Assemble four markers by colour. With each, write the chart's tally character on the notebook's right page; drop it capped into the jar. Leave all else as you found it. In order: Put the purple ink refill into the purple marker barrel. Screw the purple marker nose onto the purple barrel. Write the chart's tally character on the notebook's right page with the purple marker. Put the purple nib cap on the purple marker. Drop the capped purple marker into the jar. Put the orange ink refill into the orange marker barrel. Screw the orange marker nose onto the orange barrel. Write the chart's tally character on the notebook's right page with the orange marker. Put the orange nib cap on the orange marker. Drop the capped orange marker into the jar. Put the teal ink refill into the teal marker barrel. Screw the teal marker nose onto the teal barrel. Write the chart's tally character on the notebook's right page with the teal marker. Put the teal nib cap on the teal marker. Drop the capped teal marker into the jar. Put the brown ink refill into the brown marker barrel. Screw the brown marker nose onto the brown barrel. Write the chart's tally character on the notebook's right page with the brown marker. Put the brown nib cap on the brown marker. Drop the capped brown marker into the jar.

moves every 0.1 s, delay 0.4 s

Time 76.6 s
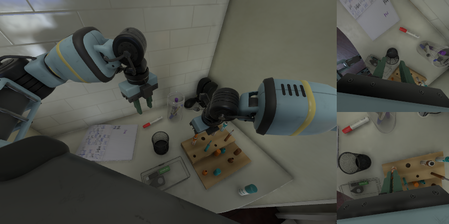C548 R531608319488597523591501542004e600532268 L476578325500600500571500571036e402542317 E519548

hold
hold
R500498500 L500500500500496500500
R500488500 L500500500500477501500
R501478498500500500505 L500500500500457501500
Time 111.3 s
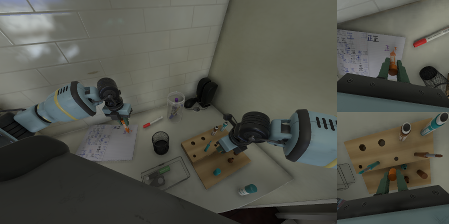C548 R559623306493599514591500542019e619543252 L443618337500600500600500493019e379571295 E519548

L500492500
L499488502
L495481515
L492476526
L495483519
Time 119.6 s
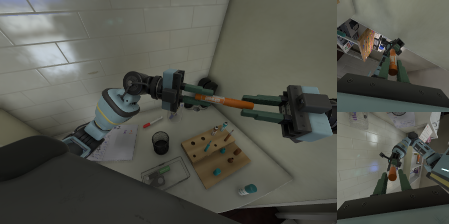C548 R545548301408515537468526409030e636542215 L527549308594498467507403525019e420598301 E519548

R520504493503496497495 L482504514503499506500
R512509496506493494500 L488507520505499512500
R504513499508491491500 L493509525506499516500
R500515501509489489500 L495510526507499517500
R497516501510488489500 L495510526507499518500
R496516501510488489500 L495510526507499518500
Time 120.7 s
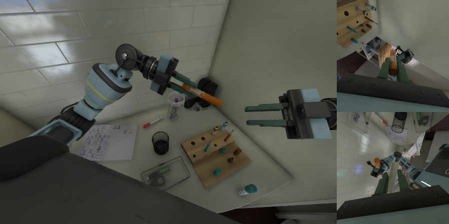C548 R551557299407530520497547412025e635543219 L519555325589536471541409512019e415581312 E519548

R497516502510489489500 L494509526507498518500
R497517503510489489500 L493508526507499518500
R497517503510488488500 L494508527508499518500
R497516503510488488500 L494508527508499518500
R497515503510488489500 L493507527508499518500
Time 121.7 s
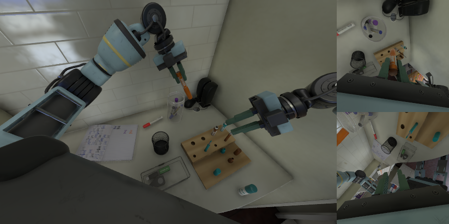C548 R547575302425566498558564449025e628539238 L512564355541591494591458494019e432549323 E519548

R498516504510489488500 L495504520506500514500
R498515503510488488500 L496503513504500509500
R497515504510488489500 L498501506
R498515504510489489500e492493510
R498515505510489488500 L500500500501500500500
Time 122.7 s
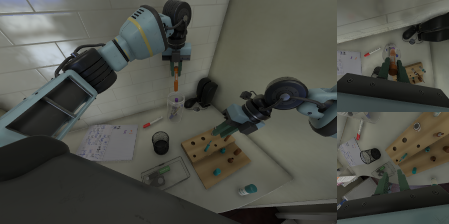C548 R545592306460591503591540501025e620535249 L508568372505599510600496492019e446539323 E519548

R501515503510489489500
R501513502509489489500
R501511502508491491500e495495505
R501507502505494494500
R501503500
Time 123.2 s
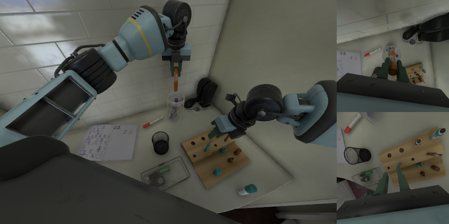C548 R544601309480597516594515530025e615533255 L507568372505599510600496492019e446539323 E519548

hold
hold
hold
hold
R500512500501500500500 L508504480494500503500e505495499
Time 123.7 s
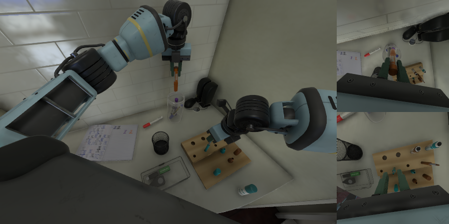C548 R544605309489597523591500542025e613532257 L507568372505599510600496492019e446539323 E519548

R500524500 L515509464489500505500e509490498
R500526499 L512513472492500505500e506493498
R500521500 L504518489e499499500
R499514500 L500530497e496510502
R499505501 L499539500e494519502
L500543500e495522501
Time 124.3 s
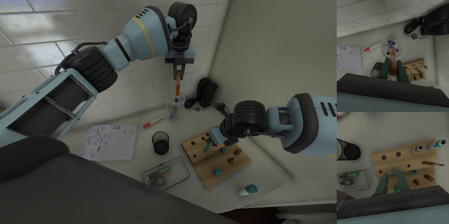C548 R545610309489597524591500542025e613535257 L511570364501600502600499492019e448537322 E519548

L500542500
L500528500
L500516499
L500505500
hold
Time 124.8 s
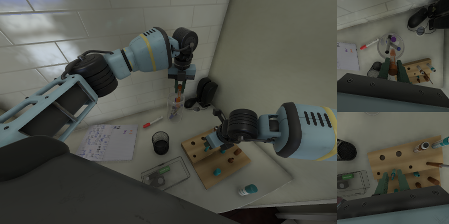C548 R544616309489596524591500542025e613538258 L512590361499600499600501492019e446545323 E519548

L500500500
R500500500500500500475 L500500500499499500513
hold
L500500500500500500500
hold
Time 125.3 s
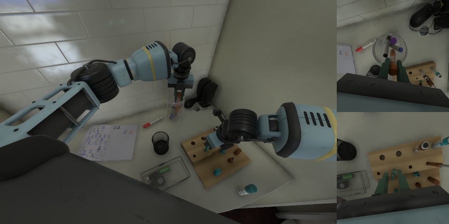C548 R544616309489596524591500542025e613538259 L512596361499600500600501492019e446547323 E519548

hold
hold
R500498500 L500498500
R500489500 L500490500
R500476500 L500481500
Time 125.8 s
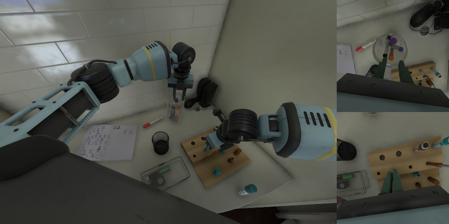C548 R544616309489596524591500542004e613538259 L512596361499600499600501493032e446547323 E519548

R502463502500501500500 L500477500501500499500
R506457505500502500500 L499478498501499499504
R516464517500507500500 L490485490500492500500
R527476528500512500500 L480492481500485501500
R534485536500514500500e500492498 L470494472500482500500
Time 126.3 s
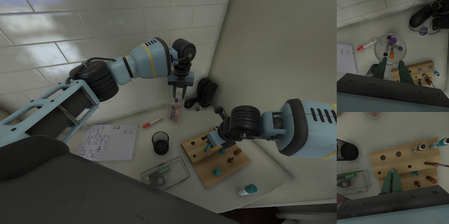C548 R544611310489596524591500542004e613536258 L512592361499600499600501493032e446545323 E519548

R537488539500516499500 L464493465500481500500
R538489539500516499500 L460492462500481500500
R537490537500516500500 L460492461499481500500e452490493
R532493532500513500500 L460492460499481500500e454486490
R523498524501510499500 L461492461499481501500e458492488
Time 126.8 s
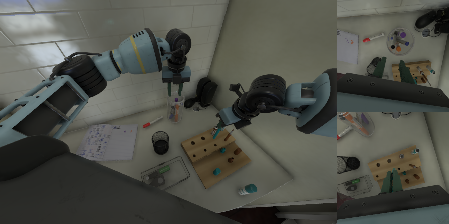C548 R555595320492596525596500527004e615528255 L504584353500600500599500511036e434543323 E519548

R512502514501506499500 L467493467499481501500e465495488
R504506504 L475495476499479500500e474497490
L487497487499466500500
L496499495499453500500
L500499500500447500500
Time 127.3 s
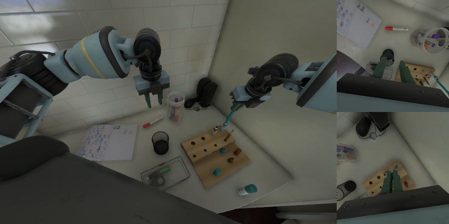C548 R573590338499597526600500501004e612528258 L483580332500600501589500546036e408540319 E519548

L500500500500449501500
L500500500500468501500
L500500500500489500500
hold
hold
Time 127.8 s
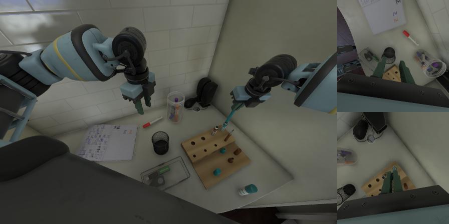C548 R574591339500596526600500499004e611529258 L476578325500600500529500596036e401539316 E519548

hold
R501501499
R501502499
R500503499
R500503500
R500504500
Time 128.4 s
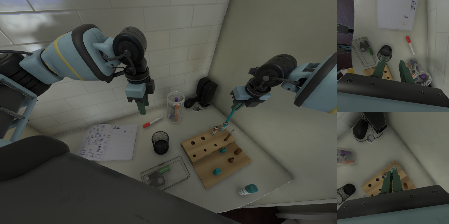C548 R574591339500596526600500499004e611529258 L476578325500600500511500599036e401539316 E519548

R500504500
R500504500
R500503500
hold
hold
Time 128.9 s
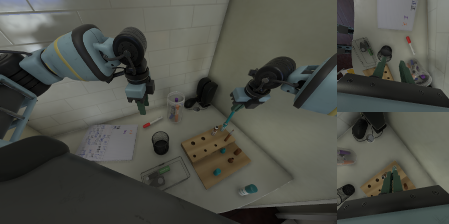C548 R575593339500596526600500499004e612529258 L476578325500600500511500599036e401539316 E519548

hold
R500512500
R500525500
R500535500
R500537500
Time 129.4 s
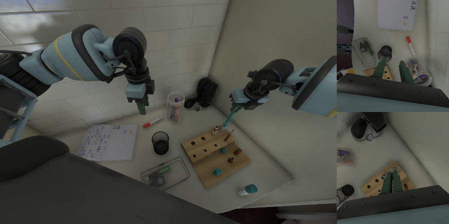C548 R575594339500596526600500499004e612530258 L476578325500600500511500599036e401539316 E519548

R500532500e497513504
R500523500
R500513500
R500507499500500500520
R500501500
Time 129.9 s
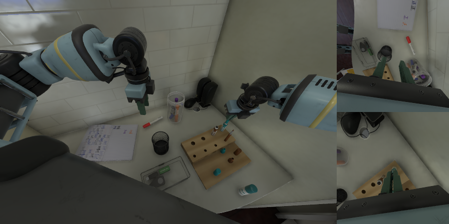C548 R575610339500597526600500499004e611537259 L476578325500600500511500599036e401539316 E519548

hold
hold
R500498500 L500500500500496500500
R500489500 L500500500500479500500
R500477498500500500505 L500500500500461500500e498495499
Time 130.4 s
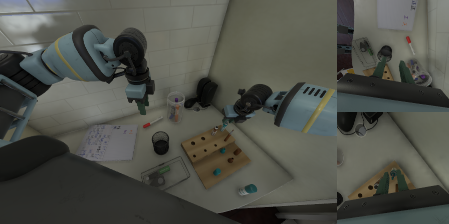C548 R575615339500596526600500499024e611540260 L476578326500600500511500599036e401539316 E519548

R498468489500498500500 L500500500500452500500
R495467477500496500500 L500500500500451500500
R493477465500494500500 L500500500500451500500
R492491458500492500500 L500500500501451501500
R492509456499491500500e518498478 L500500500501450501500e499494499
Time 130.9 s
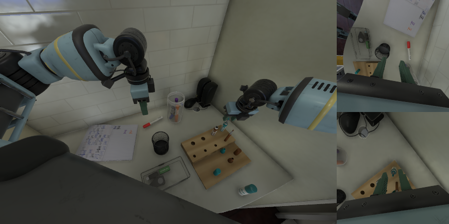C548 R574608338500596526600500500029e611538260 L476578326500600500471500596036e401538316 E519548

R492524459499491500500 L500500500500450500500
R493535467499491501500 L500500500500450500500
R494542476499492501500 L500500500500451500500
R497543487500493500500 L501500500501451500500
R499540496500493500500 L500500500500450501500e499493499
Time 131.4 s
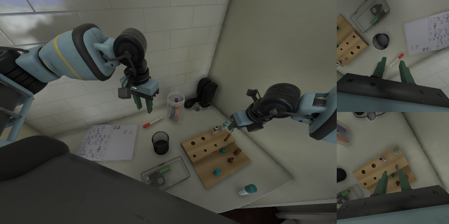C548 R570604318497596526599499513029e620532249 L476578326500600500406500533036e401536316 E519548

R499528500500495500500 L500500500500450501500
R500517500500497500500 L500499500500451500500
R500508499 L500501500500451500500
L500500500500454500500
L500500500500471500500
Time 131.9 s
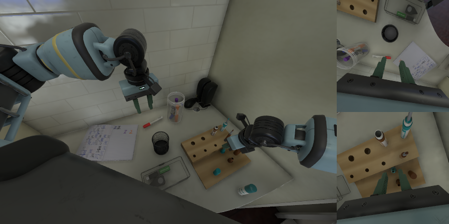C548 R568625310493597525596500527029e623542246 L476579326500600500417500443036e401535316 E519548

hold
hold
L500500500500500500500
hold
hold
